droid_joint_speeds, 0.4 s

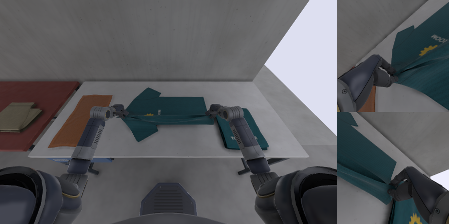R joints 61 34 -68 86 25 -57 11, 566 -290 917, 9 0 -100, 100 0 9, 1, tips 16 36 124, 21 52 126, 6 52 126, -12 47 122, -27 86 110. L joints 61 33 -64 85 26 -58 6, 565 308 915, 8 0 -100, -100 -1 -8, 1, tips 16 -37 126, 21 -53 127, 7 -52 126, -13 -49 122, -28 -49 109. Torso joints 681. Base. Head 0 52. Camera 109 0 1536, 62 0 -78, 0 -100 0

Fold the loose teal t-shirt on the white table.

[0.04, 0.04, 0.04, 0.27, -0.01, -0.17, 0.07, 1.00, 0.000, 0.000, 0.000, 0.000, 0.000, 0.000, 0.000, 0.000, 0.000, 0.000, 0.000, 0.000, 0.000, 0.000, 0.000, 0.11, 0.07, 0.01, 0.25, 0.06, -0.13, 0.02, 1.00, 0.000, 0.000, 0.000, 0.000, 0.000, 0.000, 0.000, 0.000, 0.000, 0.000, 0.000, 0.000, 0.000, 0.000, 0.000, 0.001, 0.000, 0.000, 0.000, 0.00, 0.00]
